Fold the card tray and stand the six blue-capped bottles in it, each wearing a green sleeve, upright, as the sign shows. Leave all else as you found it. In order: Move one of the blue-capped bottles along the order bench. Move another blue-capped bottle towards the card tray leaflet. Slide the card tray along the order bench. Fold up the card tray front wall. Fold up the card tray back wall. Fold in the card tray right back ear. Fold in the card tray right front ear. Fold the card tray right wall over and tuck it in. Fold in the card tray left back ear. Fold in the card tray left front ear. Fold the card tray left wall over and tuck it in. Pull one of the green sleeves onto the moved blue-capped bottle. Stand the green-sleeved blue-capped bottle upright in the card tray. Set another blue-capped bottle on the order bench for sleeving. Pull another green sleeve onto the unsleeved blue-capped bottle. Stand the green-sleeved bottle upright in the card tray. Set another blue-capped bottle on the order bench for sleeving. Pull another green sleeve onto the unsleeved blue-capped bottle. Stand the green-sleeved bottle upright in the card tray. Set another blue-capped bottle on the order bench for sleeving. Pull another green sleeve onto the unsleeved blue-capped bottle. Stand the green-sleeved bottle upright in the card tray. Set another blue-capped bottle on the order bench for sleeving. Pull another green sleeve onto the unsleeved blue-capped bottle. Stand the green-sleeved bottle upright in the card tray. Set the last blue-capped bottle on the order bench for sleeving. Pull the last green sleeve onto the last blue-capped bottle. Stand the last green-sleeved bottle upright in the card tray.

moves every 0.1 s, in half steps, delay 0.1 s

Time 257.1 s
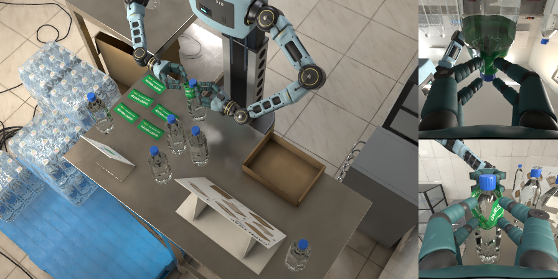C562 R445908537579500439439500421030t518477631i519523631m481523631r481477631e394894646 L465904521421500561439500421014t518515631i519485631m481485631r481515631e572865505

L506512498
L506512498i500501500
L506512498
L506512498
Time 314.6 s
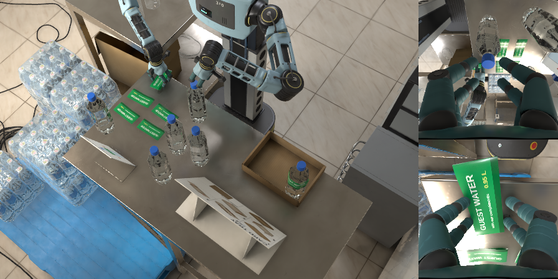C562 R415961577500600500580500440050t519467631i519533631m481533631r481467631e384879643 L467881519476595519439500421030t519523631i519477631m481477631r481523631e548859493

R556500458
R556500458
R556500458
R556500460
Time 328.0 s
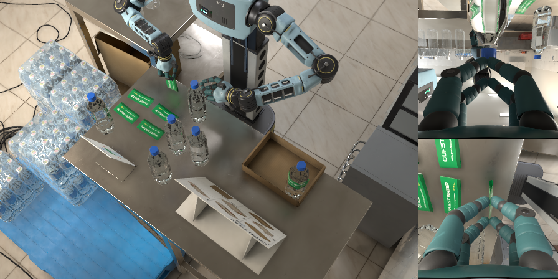C562 R429929560500600500550500587000t519495632i519510633m481509633r481494633e387885623 L471892517427537557439500421000t519505631i519492631m481493630r481506631e583859510

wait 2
Li500504498
hold
R500492502500508500500 Lr500497498
R500466502500542500500e492486490
R500434502500582500500e478460478
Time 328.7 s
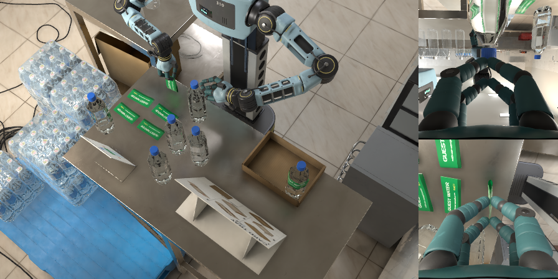C562 R429929559500600500551500586000t519495632i519510633m481509633r481494633e387885623 L471892516427537557439500421000t519505631i519492631m481493630r481506631e583859510

R500410502500612500500e466432470
R500400504500628500500e462414466
R500396504500634498500e464404468
R500394504502636498500e468400470
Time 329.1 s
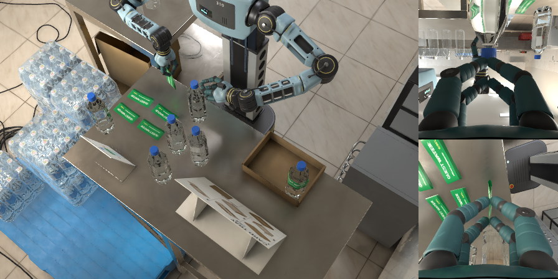C562 R429918559500600499585501553000t519495632i519510633m481509633r481494633e383877619 L471892516427537557439500421000t519505631i519492631m481493630r481507630e583859510

R500394504502636498500e474400474
R500394502502634498500e482400474
R502396496502630500500e484402478 Li500503498
R502398490500624500500e492408476
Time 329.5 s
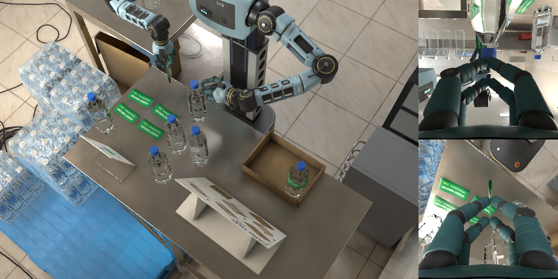C562 R429900559500600500597500475000t519496632i519510633m481509633r481494633e378858614 L471892516427537557439500421000t519505631i519492631m481493630r481507630e583859510

R504400486500620498500e498408476 Lt500498499
R504400484500616498500e504412478
R506402482500616498500e506418480
R506402482500614500500e512414480
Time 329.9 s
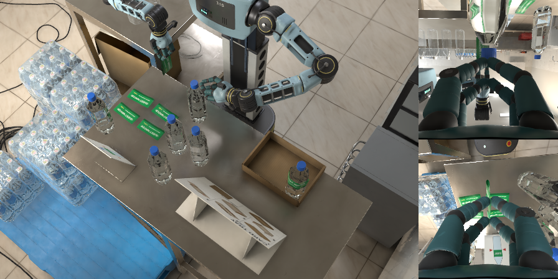C562 R429884557500600500563500422000t519496632i519510633m481509633r481494633e378844610 L471892516427537557439500421000t519505631i519492630m481493630r481507630e583859510

R506402482500614500500e516412484
R508402480500614498500e520420482
R522408464498614496500e526428470
R538412446498614492500
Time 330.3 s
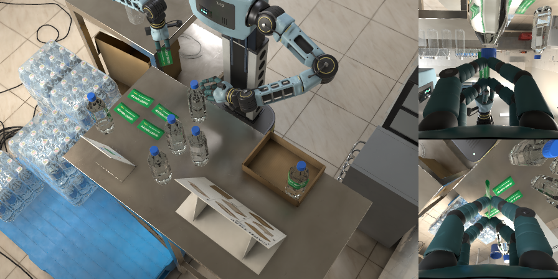C562 R430871554500600500514500401000t519496632i519510633m481509633r481494633e380834608 L471892516427537557439500421000t519505631i519492630m481493630r481507630e583859510

R552416432496614490500
R560424428496606488500
R566442430494578488500
R572464436492544488500
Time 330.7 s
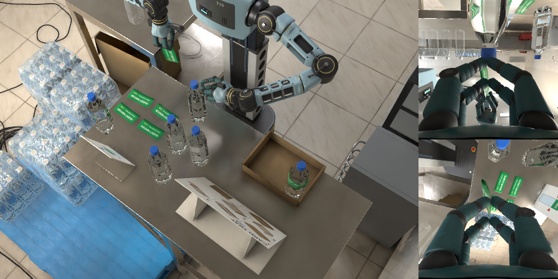C562 R438856543504600498450500413000t519496632i519510633m481509633r481494633e388823598 L471892516427537557439500421000t519505631i519492630m481493630r481507630e583859510

R576480442490518488500
R576488444490506488500e544488448
R576490444490502488500e546488450 L500498504
R576492442490500488500
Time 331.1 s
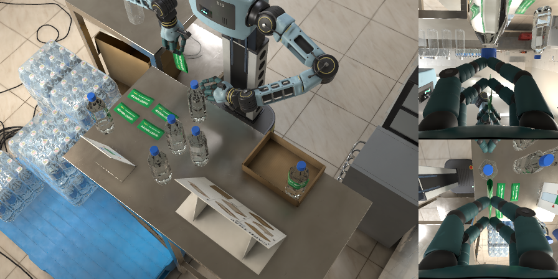C562 R448853534509599494439501421000t519496632i519510633m481509633r481494633e393821591 L471892516427537557439500421000t519505631i519492630m481493630r481507630e583859510

R578492442488498490500
R572494446490498490500i500489496
R552496462
hold
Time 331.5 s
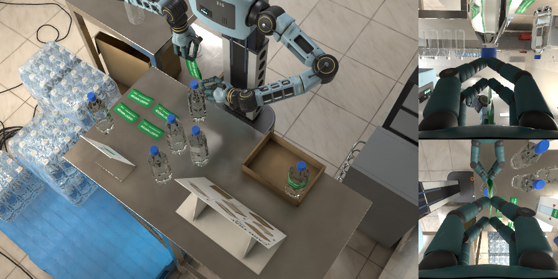C562 R461851524515598489439501421000t519496632i519510633m481509633r481494633e403819582 L471892516427537557439500421000t519505631i519492630m481493630r481507630e583859510

hold
R502500502496500498500
hold
hold
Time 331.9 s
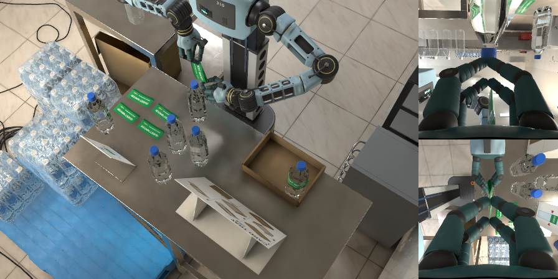C562 R464851522516598488439501421000t519496632i519510633m481509633r481494633e404819581 L471892516427537557439500421000t519505631i519492630m481493630r481507630e583859510

Lt500499499
hold
hold
hold
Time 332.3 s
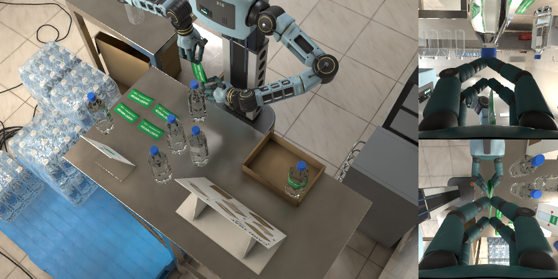C562 R464851522517598487439500421000t519496632i519510633m481509633r481494633e404819582 L471892516427537557439500421000t519505630i519492630m481493630r481507630e583859510

R498498506 Lt500498499
R498498506
R498498506
hold
hold
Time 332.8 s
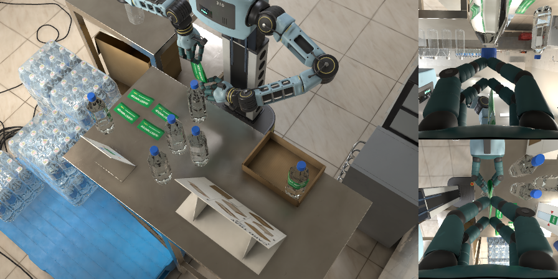C562 R464851522517598487439500421000t519496632i519510633m481509633r481494633e403819582 L471892516427537557439500421000t519505630i519492630m481493630r481507630e583859510

R502508506 L498498502
R506516508 L498498500
R506524506 L496498500
R506526504 L496500500
R504524502
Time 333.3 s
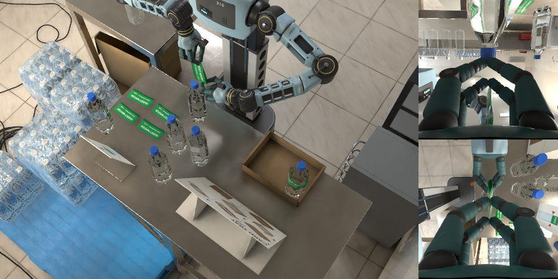C562 R464854523517598487439500421000t519496632i519510633m481509633r481494633e403820582 L471892516427537557439500421000t519505630i519492630m481493630r481507630e583859509

R504524502
R504522502 L500498502t500496499i500504499
R504522500 Lt500485493i500521489m500520489r500480489
R504526498 L502498504t500475484i500535474m500534475r500466475
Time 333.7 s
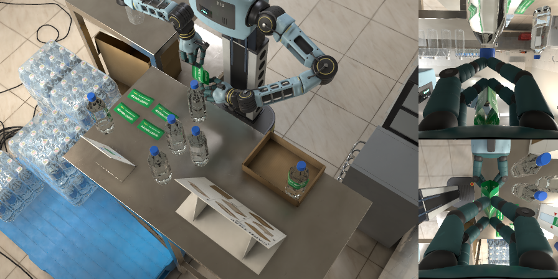C562 R465857522517598487439500421000t519496632i519510633m481509633r481494633e403822581 L471892516427537557439500421000t519505630i519492630m481494630r481506630e583860509

R504532496 L502498506t500471478i500541464m500540465r500460465
R504538494 L502498508i500541464
R502540494 L502498508t500472479
R502530498
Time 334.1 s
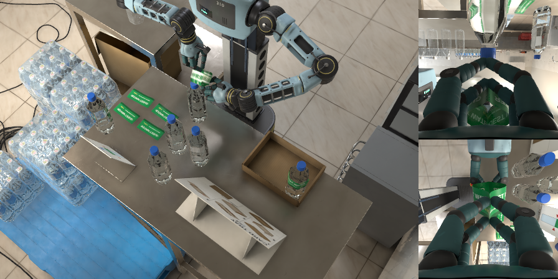C562 R466863521517598487439500421000t519496632i519510634m481509633r481494633e403824580 L471892516427537557439500421000t519502629i519493630m481496630r481505630e583860509

Lt499472480i500542464
hold
hold
hold
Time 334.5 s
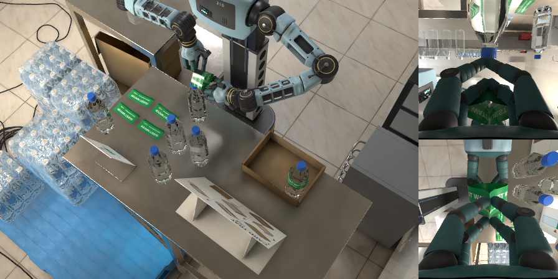C562 R466866521517598487439500421000t519496632i519510634m481509633r481494633e402826580 L471891516427537557439500421000t518502629i519493630m481496630r481505630e583859510

hold
Lt500471480
hold
L498500504
Lt500472479
hold
L500498504
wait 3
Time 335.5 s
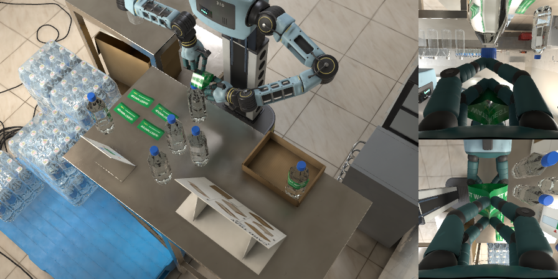C562 R466866521517598487439500421000t519496632i519510634m481509633r481494633e402826580 L471892517427537557439500421000t518502630i519493630m481496630r481505630e583859510

R484502514486500482500e458516532
R470506524472500466500e416542570
R456510536460500450500e386568606
R450514544456500444500
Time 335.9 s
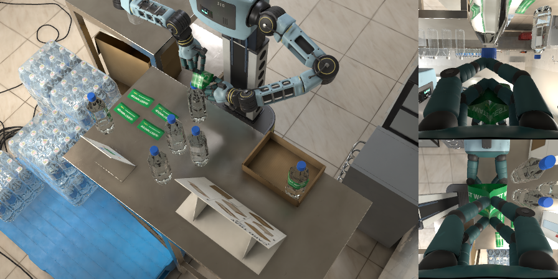C562 R463866522529593477439500421000t519496632i519510634m481509633r481494633e393830587 L471892516426537557439500421000t518502630i519493630m481496630r481505630e583859510

R452526542452500438500
R458542538450500434500 L500498504500500502500
R464556534448498430500 L500492504508500512500
R466562532446498430500 L498486504518500522500
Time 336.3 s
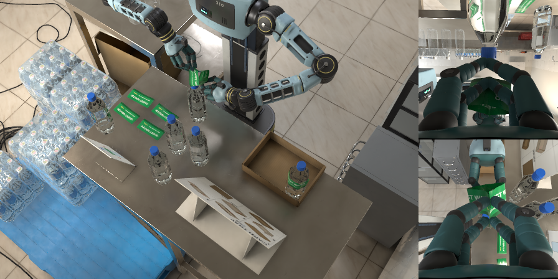C562 R458870527554573458439500421000t519496632i519510634m481509633r481494633e380843603 L471891517426537557439500421000t518502630i519493630m481496630r481505630e583859510

R466564532444500430500 L496480506526500532500
R464566532444502430500 L494476508528500536500
R462568530446502430500 L494476506528500538500e494532504
R462568526448504432500 L496476506528500536500
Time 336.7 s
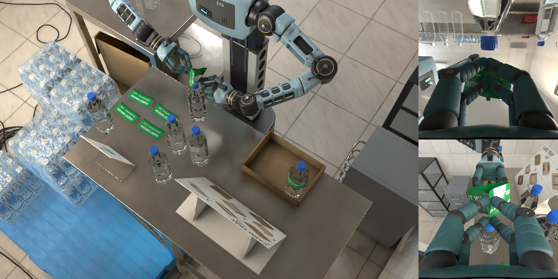C562 R453879531576534444441500419000t519496632i519510634m481510633r481494633e377864628 L470888517422518560439500421000t518502630i519493630m481496630r481505630e583862510

R470552518460506450500 L498482504522500528500
hold
R492512504488504486500 L500496502
Lt500475481i500540467m500536469r500464469
